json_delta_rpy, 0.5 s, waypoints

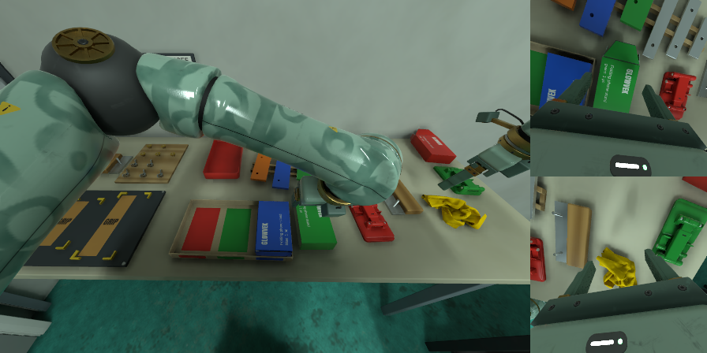R 540 -500 902, 21 11 -97, 45 -89 -1, 88. L 464 -117 899, 43 1 -90, 2 -100 0, 90. Base. Camera 210 1 1237, 71 1 -71, 1 -100 0

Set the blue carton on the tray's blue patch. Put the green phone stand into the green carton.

{"right": {"position": {"x": 23.6, "y": -103.7, "z": -24.2}, "rotation": {"roll": -1.9, "pitch": 1.2, "yaw": -31.5}}, "left": {"position": {"x": 0.2, "y": -0.1, "z": 0.1}, "rotation": {"roll": 0.0, "pitch": -0.1, "yaw": -0.2}}, "base": {"forward": 0.1, "left": -0.2, "turn_left": 0.0}}
